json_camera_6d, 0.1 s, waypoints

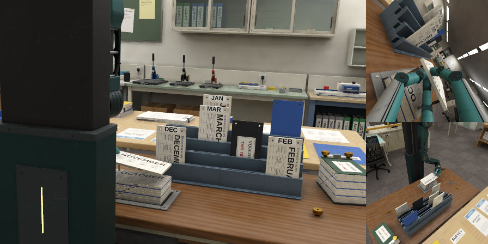R -218 110 1196, 96 5 27, 28 -29 -92, 1, tips 0 -6 151, 13 7 152, -5 3 151. Base. Camera 461, 4 -98 -19
{"arm": {"position": [-0.218, 0.110, 1.196], "rotation": [-0.033, -0.957, 0.289, 0.275, -0.287, -0.918], "gripper": 0.001, "thumb": [0.000, -0.006, 0.151], "index": [0.013, 0.007, 0.152], "middle": [-0.005, 0.003, 0.151]}, "base": [0.000, 0.000, 0.000]}

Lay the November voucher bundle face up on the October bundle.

{"arm": {"position": [-0.219, 0.139, 1.202], "rotation": [0.053, -0.964, 0.260, 0.315, -0.231, -0.921], "gripper": 0.020, "thumb": [0.000, 0.014, 0.138], "index": [-0.015, -0.008, 0.131], "middle": [0.020, -0.011, 0.129]}, "base": [0.001, 0.000, 0.000]}
